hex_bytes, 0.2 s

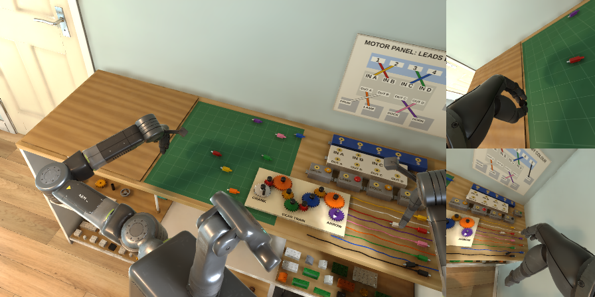R 504 734 515, 0 100 0, 71 0 71, 96, tips 15 -12 123, 21 106 124, 4 106 125, -13 107 122, -28 104 102. L -179 961 920, 0 100 0, -3 0 -100, 11, tips 15 -33 124, 24 -58 125, 6 -60 125, -10 -42 56, -22 -42 51. Base. Camera 1058, 3 72 69, 100 -4 0

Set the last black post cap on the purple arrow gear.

800805802800800800000800800800800800800800800800800800800800800800A6576E7F7809811953FFF800800800800800800800800800800800800800800800800800800
